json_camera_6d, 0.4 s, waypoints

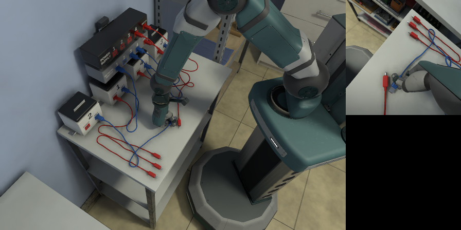R -16 15 998, 35 8 93, -55 82 13, 0, tips 49 55 113, 20 45 120, 6 40 64. Base. Camera 841, 5 -56 -82
{"arm": {"position": [-0.016, 0.015, 0.998], "rotation": [0.756, 0.561, -0.338, -0.551, 0.824, 0.134], "gripper": 0.000, "thumb": [0.049, 0.055, 0.113], "index": [0.020, 0.045, 0.120], "middle": [0.006, 0.040, 0.064]}, "base": [0.000, 0.000, 0.000]}

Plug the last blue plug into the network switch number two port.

{"arm": {"position": [-0.017, 0.015, 0.999], "rotation": [0.753, 0.563, -0.340, -0.554, 0.822, 0.135], "gripper": 0.000, "thumb": [0.037, 0.056, 0.116], "index": [0.020, 0.044, 0.119], "middle": [0.006, 0.040, 0.064]}, "base": [0.000, 0.000, 0.000]}
